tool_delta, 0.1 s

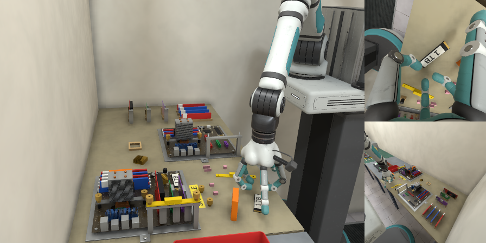R 215 504 754, 0 100 0, -93 0 36, 32, tips 0 -24 133, 112 -36 130, 14 19 133, -14 19 133, -109 -35 133. Base. Camera 1332, 0 38 93, 100 -1 0

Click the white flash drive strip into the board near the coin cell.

R510496510500500500499t500500499i502499498m500500500r500499501l498499498 B500500500
